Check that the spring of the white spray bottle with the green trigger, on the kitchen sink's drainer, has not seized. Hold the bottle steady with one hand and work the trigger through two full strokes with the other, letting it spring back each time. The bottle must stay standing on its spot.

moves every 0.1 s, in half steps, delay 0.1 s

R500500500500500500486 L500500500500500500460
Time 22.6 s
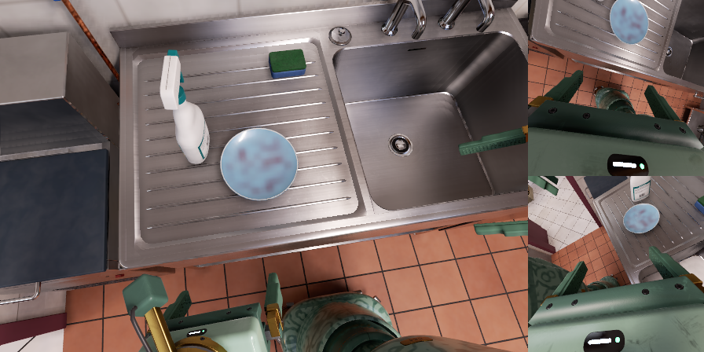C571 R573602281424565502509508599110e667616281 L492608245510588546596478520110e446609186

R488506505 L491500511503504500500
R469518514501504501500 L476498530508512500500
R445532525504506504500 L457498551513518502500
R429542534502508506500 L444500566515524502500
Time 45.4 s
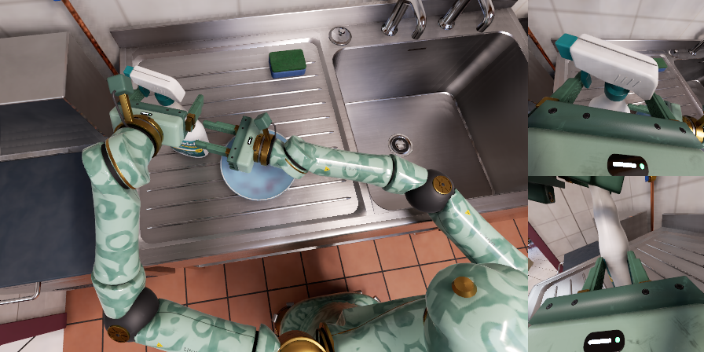C571 R467651325404507527527500596040e591652293 L458627333511547587599503486100e444651233

L496502493501466499500
L496502493501466499500
L495500491500468497500
L496500490500470497500
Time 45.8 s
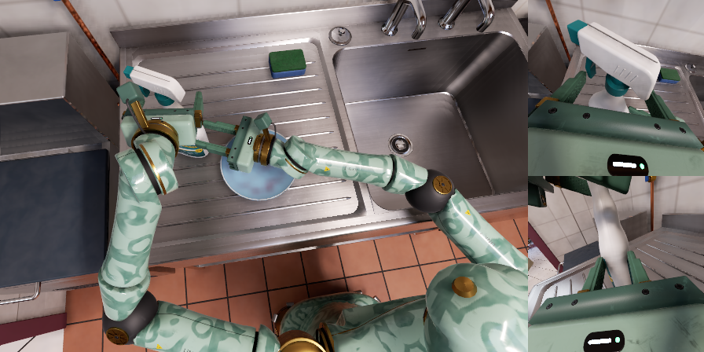C571 R467651325404507527527500596040e591652293 L457628332490547588599501510100e444651233

L498500491500472497500
L500500494501478499500
L500498497500488500500
hold
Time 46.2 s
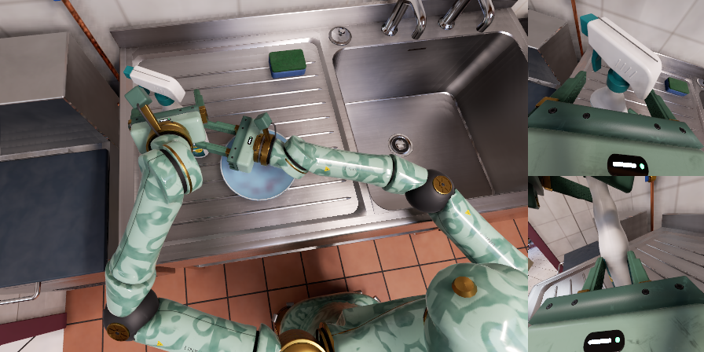C571 R467651325404507527527500596040e591652293 L457628330476547585596500528100e445649234

hold
L500500497500500500460
L501500499500500500460
L501498499500500500460
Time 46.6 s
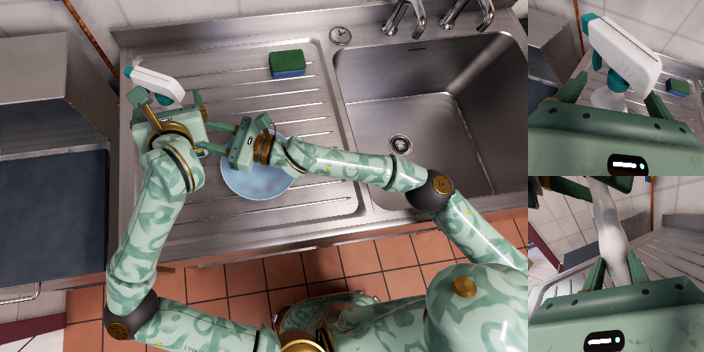C571 R467651325404507527527500596040e591652293 L456628330475547585596500528096e445649235

L501498499500500500460
L500498497500500500462
hold
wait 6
R501498499500500500540
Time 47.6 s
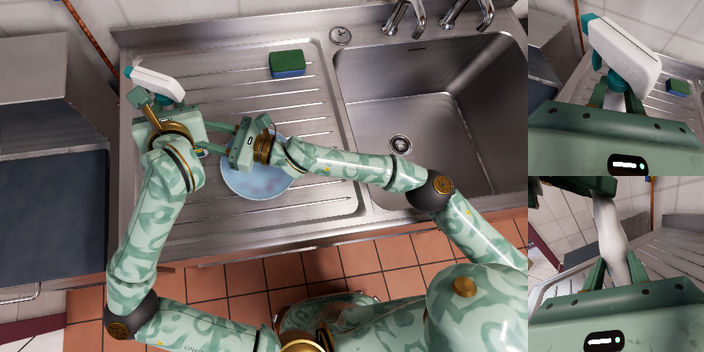C571 R467651325404507527527500596040e591652293 L456628330475547585596500529030e445649235

R501498499500500500540
R499498499500500500540
R499498499500500500515
hold
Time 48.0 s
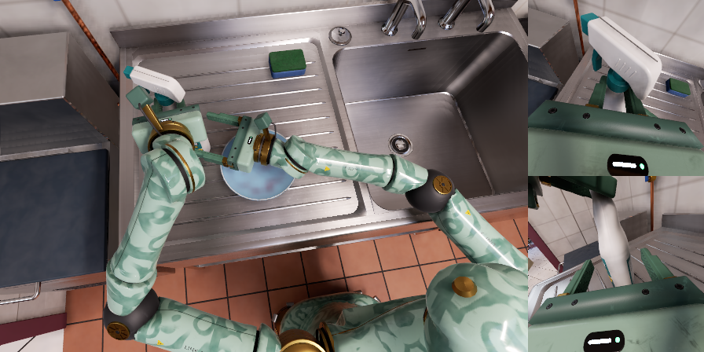C571 R467651325404507527527500596090e591652293 L456628330475547585596500529030e445649234

hold
R512498495500500497500 L500498497500506500500
R528494489498500491500 L503498497500514500500
R543490486495500486500 L507500499500524500500
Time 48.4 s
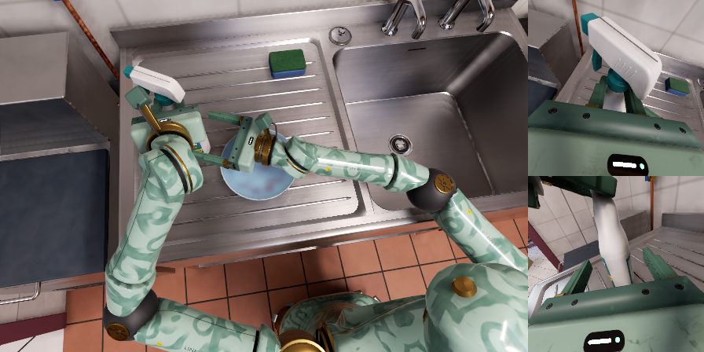C571 R469651324404508527527500596090e591652294 L456628330477547585597499526030e445649234

R556490482494500481500 L508500500499532501500
R562492480494500478500 L510500499499538501500
R565490480494500478500e560428516 L510500499499538501500
R564486478496500477500e555424507 L509500498500538500500
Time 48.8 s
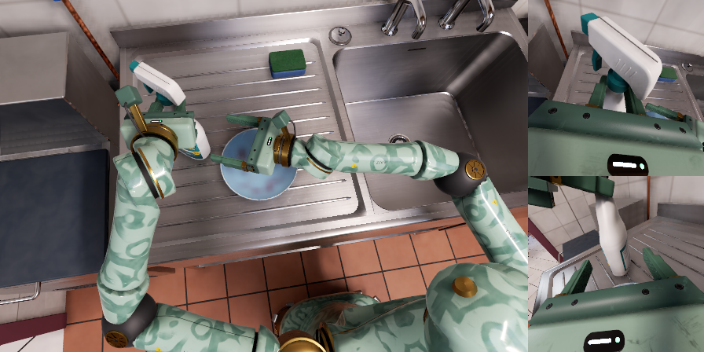C571 R479649322406520527528501596090e602643300 L458628330495547588600500506030e444651231

R564486478496500477500 L509500498500538500500
R564486478493500477500 L509500498500538500500
R562486480493498477500 L510500499499538501500
R558486481494498478500 L511500498499538501500
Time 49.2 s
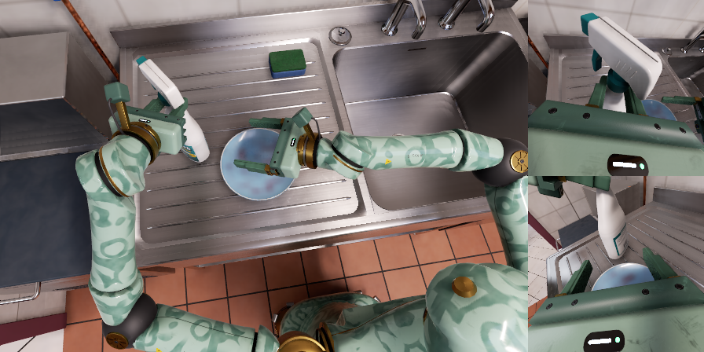C571 R493646318411537527529500596090e613630301 L460628330522547586597499476030e444652231

R548488484495500483500 L511502498501538501500
R532490488497500487500 L510502496501538501500
R515496492 L509502498500538500500
L507502499499538501500
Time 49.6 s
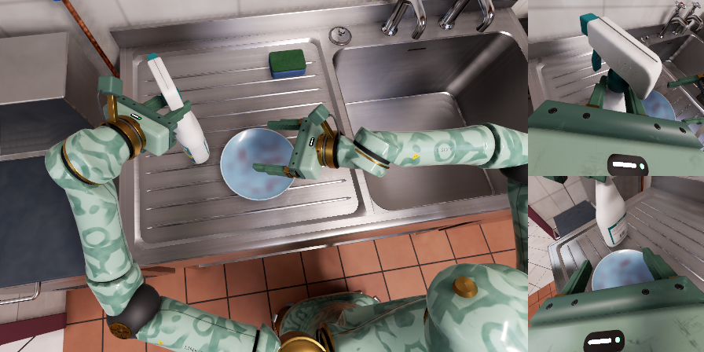C571 R502644315415546525528500596090e620622301 L462628330544547577587500450030e445652235

L510502499499538501500
L511502498500538500500
L511502498500538500500
L510502496500536500500
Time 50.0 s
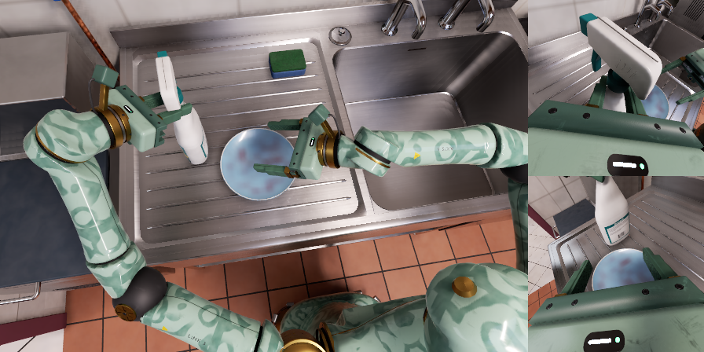C571 R502644315415547525528500596090e621622300 L463627329561547564572500431030e448649242

L509502498499530501500
L504502499499520501500
hold
hold
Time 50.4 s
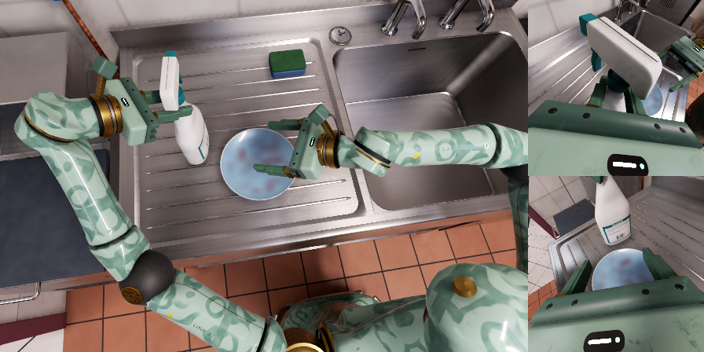C571 R502644315415547525528500596090e621622300 L465627329573547549555500417030e452643249

hold
hold
hold
R499500501
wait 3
L501502499500500500538
hold
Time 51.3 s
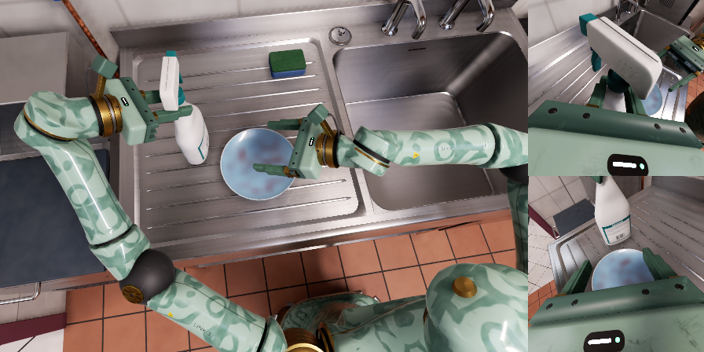C571 R502644315415547525528500596090e620622300 L465627329574547549555500417030e452643249

hold
hold
hold
hold
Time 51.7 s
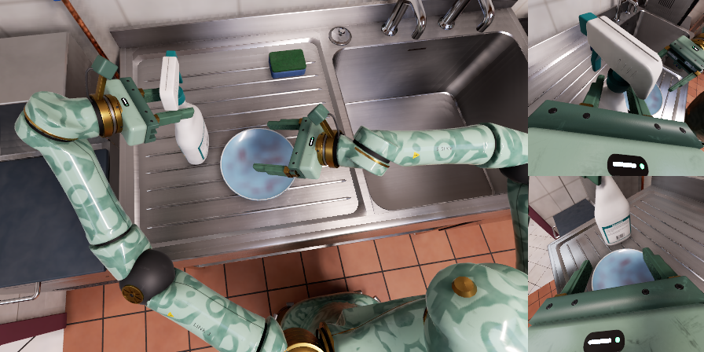C571 R502644316415547525528500596090e620622300 L465628329574547549555500417056e452643249

R501498499 L501498499
hold
L491492492500496500500
L472480477499488501500
L454466460499480501500
